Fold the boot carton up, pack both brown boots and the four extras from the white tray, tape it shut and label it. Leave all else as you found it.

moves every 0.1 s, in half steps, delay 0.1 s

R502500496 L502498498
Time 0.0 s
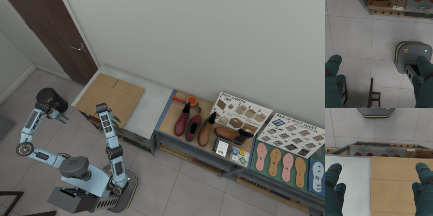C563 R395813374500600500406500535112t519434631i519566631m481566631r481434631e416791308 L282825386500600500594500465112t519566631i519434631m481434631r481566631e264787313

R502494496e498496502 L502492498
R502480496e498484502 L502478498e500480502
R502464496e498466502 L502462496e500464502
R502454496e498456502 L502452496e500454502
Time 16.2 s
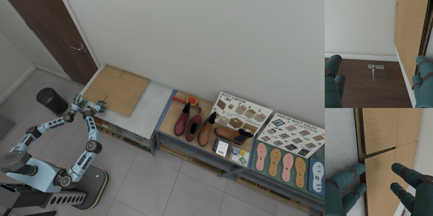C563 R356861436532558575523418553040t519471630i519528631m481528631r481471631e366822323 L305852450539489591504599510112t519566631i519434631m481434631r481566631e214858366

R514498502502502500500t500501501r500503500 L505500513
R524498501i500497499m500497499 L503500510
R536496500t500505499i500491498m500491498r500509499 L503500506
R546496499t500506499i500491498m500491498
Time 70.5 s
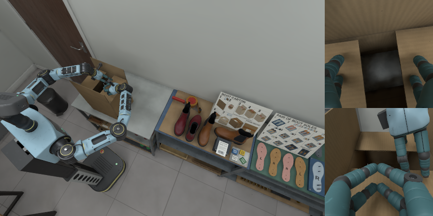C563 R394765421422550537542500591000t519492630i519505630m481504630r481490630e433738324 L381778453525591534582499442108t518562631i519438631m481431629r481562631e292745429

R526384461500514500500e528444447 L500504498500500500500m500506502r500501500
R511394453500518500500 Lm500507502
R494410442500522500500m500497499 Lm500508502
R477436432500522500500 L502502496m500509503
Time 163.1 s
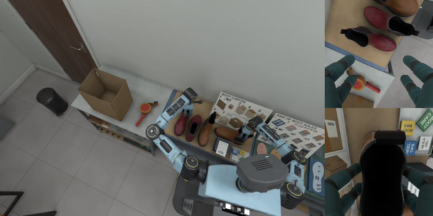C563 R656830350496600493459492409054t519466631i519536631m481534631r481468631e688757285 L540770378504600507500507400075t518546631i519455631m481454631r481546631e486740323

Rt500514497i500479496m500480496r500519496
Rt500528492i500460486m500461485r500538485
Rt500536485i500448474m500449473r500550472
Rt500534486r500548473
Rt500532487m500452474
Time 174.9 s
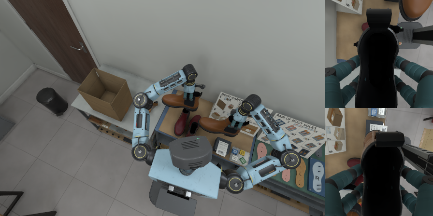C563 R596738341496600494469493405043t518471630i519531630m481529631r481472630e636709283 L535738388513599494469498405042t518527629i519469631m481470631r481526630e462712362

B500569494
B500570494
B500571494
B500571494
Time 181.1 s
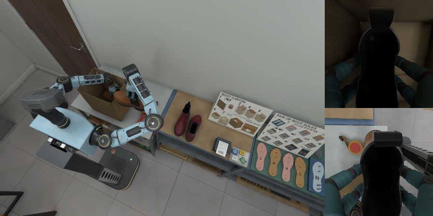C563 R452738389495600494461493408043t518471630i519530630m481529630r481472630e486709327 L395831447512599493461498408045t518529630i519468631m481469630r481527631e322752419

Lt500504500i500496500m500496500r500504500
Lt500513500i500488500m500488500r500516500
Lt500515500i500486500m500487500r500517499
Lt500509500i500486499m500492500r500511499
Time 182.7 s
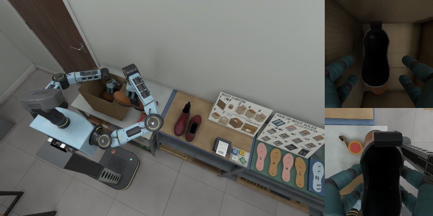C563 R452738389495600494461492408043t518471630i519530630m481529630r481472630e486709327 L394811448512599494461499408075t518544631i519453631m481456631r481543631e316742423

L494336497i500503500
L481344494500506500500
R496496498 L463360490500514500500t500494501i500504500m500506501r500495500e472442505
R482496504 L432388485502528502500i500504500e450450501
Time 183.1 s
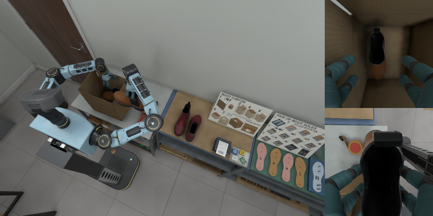C563 R452738389495600494461492408043t518471630i519530630m481529630r481472630e486709327 L392784448513599494460500409071t518544631i519456631m481456631r481543631e312732424

R465496512 L403416480504540502500t500494500i500504500
R436496525 L375444475506552503500i500504500m500504500r500496500
R412494540 L354466474508560503500t500498500i500504500
R385496553 L342480471506564503500t500497500i500505500m500505500r500495500
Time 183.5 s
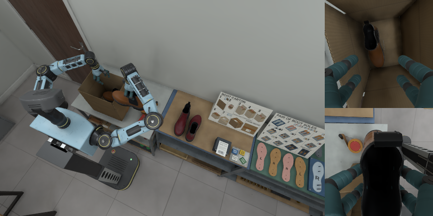C563 R447738391495600494461492408043t518471630i519530630m481529630r481472630e484708331 L379771445511599495442502418061t518537631i519460631m481462632r481538631e301727423

R366496561e434472600 L338490469507566505500t500490499i500514498m500514498r500486498
R356496566e419470603 L340494469507568505500t501500500i500501500m500500499r500499500
R354496566e406472601 L342498467507568505500t500503500m500497500r500503500
R354496564e394476596 L342502467505568506500
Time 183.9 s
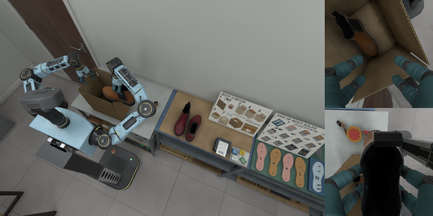C563 R423738403496600493461492408043t518471630i519530630m481529630r481472630e470703351 L349768440507600497413505450049t519532631i519468631m481469631r481531631e273727411

R356498564502500502500 L343508465505568506500
R360502561 L343512465505568508500
R368508561 L347516466503568508500
R387528550e393508554 L360518469503562508500
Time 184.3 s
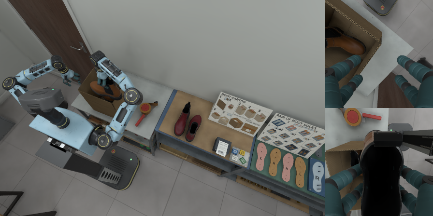C563 R398738415496600493461492408043t518471630i519530630m481529630r481472630e450701366 L322769435504600499401504488056t519536631i519464631m481464631r481536631e255726391

R412554540e416518541 L378518471503554506500
R444588526e453536531 L409514478503540506500
R471614513e482548524 L440508482500528504500
R490634505e504558518 L469504489500516504500
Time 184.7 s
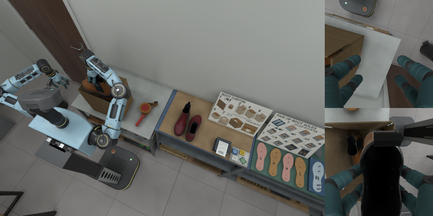C563 R383749422496600493461492408043t518471630i519530630m481529630r481472630e439706372 L302772432502600500402502518056t519536631i519464631m481464631r481536631e248724376

R502644500e508564517
R504650498e508570515
R504650496e503572514
R501650494e501574510
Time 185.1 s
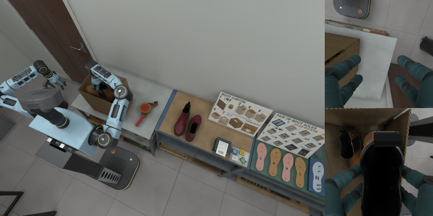C563 R382774423496600493461492408043t518471630i519530630m481529630r481472630e441717374 L299773431500600500403500523056t519536631i519464631m481464631r481536631e247724374

R501650494e493572509
R503650494e489572505
R506648495
R506640495
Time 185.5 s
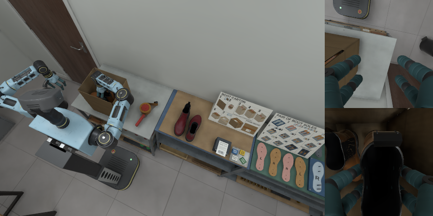C563 R382801423496600493461492408043t518471630i519530630m481529630r481472630e439730375 L299773431500600500403500523056t519536631i519464631m481464631r481536631e247724374

R506632495
R504610496
R504590496
R504562496e478534498
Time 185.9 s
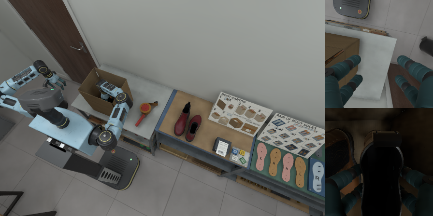C563 R382823423496600493461492408043t518471630i519530630m481529630r481472630e435742375 L299773431500600500403500523056t519536631i519464631m481464631r481536631e247724374

R504542496e484522500 Le500508504
R504522496t501530489i499453473m499454473r499546473
Ri499453473m499454473r499546473
R504500498i499453473m499454473r499547473
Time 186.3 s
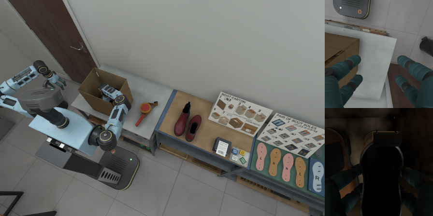C563 R382831422496600493461492408043t519471630i519530630m481529630r481472630e433745374 L299773431500600500403500523056t519536631i519464631m481464631r481536631e247725374

R502498498i499453474m499454474r499547474
Ri499453474m499454474r499547474
Ri499453474m499454474r499547474
Ri499453474m499454474r499547473
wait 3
L504498496
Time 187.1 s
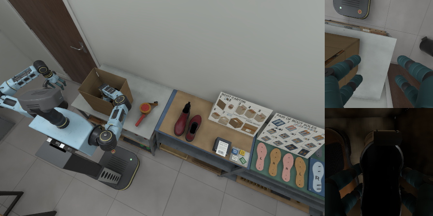C563 R382831422496600494461492408043t519471630i519530630m481529630r481472631e433745374 L299773431500600500403500523056t519536631i519464631m481464631r481536631e247725374

hold
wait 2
R502500498500500498500t500523493i499462483m499463483r499538482
Rt500508499i500486497m500486497r500514497
Rt500499500i500501500m500501500r500499500
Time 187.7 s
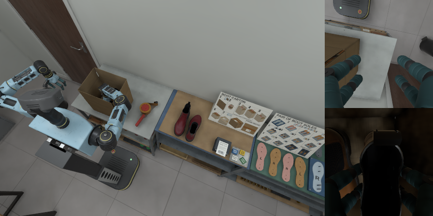C563 R382831422496600493461492408044t519471630i519530630m481529630r481472631e432745374 L299773431500600500403500523056t519536631i519464631m481464631r481536631e248725375

Rt500497500i500503500m500503500r500497500
Rt500495500i500504500m500504500r500495500
Rt500488500i500511500m500511500r500486500
Rt500488500i500512500m500512500
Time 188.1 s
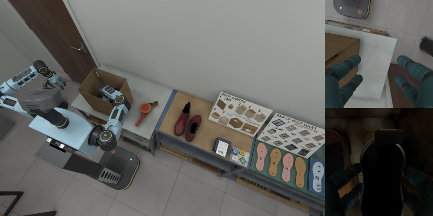C563 R382831422497600493461493408054t519466630i519536630m481535631r481467631e432745374 L299773431500600500403500523056t519536631i519464631m481464631r481536631e248725375

Rt499493500i500509500r500491500
Ri500502500m500503500r500497500
hold
hold
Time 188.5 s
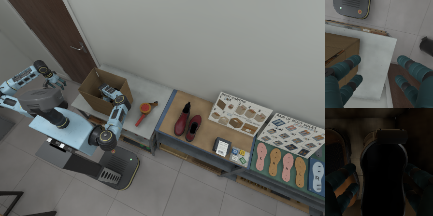C563 R382831423497600493461493408072t518457631i519544631m481544631r481457631e432745374 L299773431500600500403500523056t519536631i519464631m481464631r481536631e248725375

R502496496i500498500
R502490496
R502476496
R502458496
R504430498
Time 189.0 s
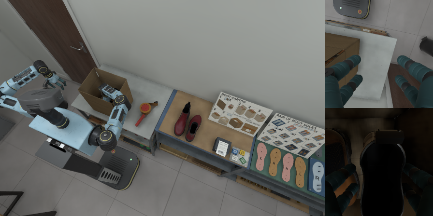C563 R382830422496600494461493408070t518457631i519543631m481544631r481457631e433744374 L299773431500600500403500523056t519536631i519464631m481464631r481536631e248725375

R504402498e521446508
R504376498498500500500e526432503
R502358496e524424501
R502346496e520422500 Le502498502
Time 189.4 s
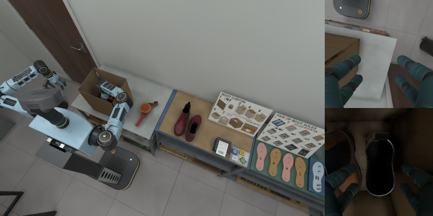C563 R383812423496600494461493408070t518457631i519543631m481544631r481457631e439732375 L299773431500600500403500523056t519536631i519464631m481464631r481536631e248725375

R502340496498502500500e514420497
R505344493498508500500
R511354491500516498500t500506500i500494500m500494500r500505500
R523380485500534496500
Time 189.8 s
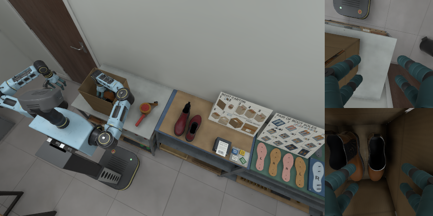C563 R383785422496600494458493409070t518457631i519543631m481544631r481457631e442719374 L299773431500600500403500523056t519536631i519464631m481464631r481536631e248725374

R532406482500550496500t500506500i500494500r500505500
R546436477499570494500t500502500i500498500r500502500e540458476
R555460472501584494500t500507499i500489499m500489499r500511499e545462473 L504498496
R561480469501592494500t500501500i500499500m500499500r500501500e551468468 L515498492
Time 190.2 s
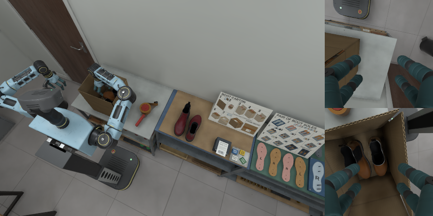C563 R389770420497600495432495427058t518463631i519537631m481538631r481462631e449711370 L299773431500600500403500523056t519536631i519464631m481464631r481536631e248724375

R563492469501594494500m500499500r500501500e551478468 L529498489
R563504469501594494500e549482467 L552496478500502500500
R561512469501594494500e547488467 L575496468
R555518470502586496500e541492469 L596498457
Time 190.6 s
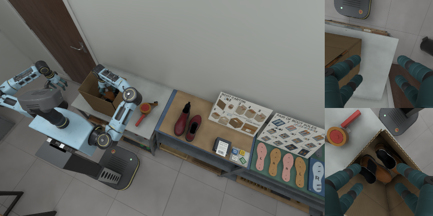C563 R400769415499600498403498474055t518464631i519536631m481535631r481464631e458707364 L305773429500600500403500523056t519536631i519464631m481464631r481536631e249725378

R549518473502576498500m500501500e535494472 L609498452
R538518480502558498500 L607498452
R529512485502540498500 L598498455
R515508492500522498500 L575500464
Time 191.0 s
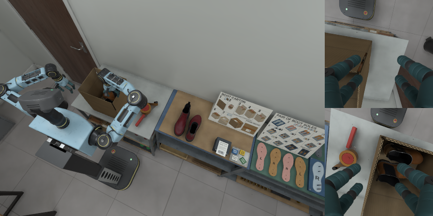C563 R408772411500600500401500517055t518464631i519536631m481536631r481464631e464707359 L323773422500600500403500524056t519536631i519464631m481464631r481536631e255726391

R505502493500510500500 L552500474
R500500496 L529500485
hold
hold
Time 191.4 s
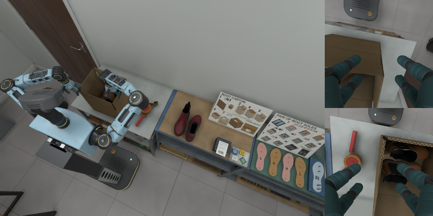C563 R409773411500600500403500524055t518464631i519536631m481536631r481464631e464707359 L331773418500600500403500524056t519536631i519464631m481464631r481536631e258727397

L502498496
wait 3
R504500496
R506500495
hold
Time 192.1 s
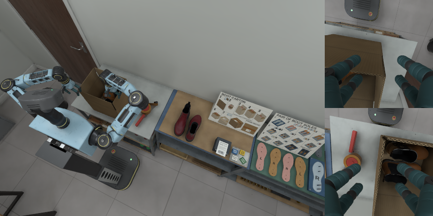C563 R409773411500600500403500524055t518464631i519536631m481536631r481464631e464707359 L331773418500600500403500524056t519536631i519464631m481464631r481536631e258727397

hold
hold
hold
B500499500
B500494500
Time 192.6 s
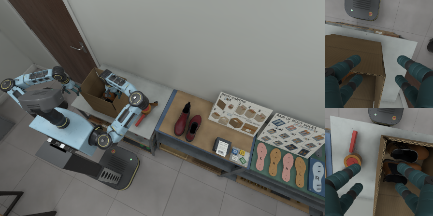C563 R409773411500600500403500524055t518464631i519536631m481536631r481464631e465707359 L331773418500600500403500524056t519536631i519464631m481464631r481536631e258727396

B501485500
L506498495500500502500 B501477500
L511496493 B501469500
B501462500
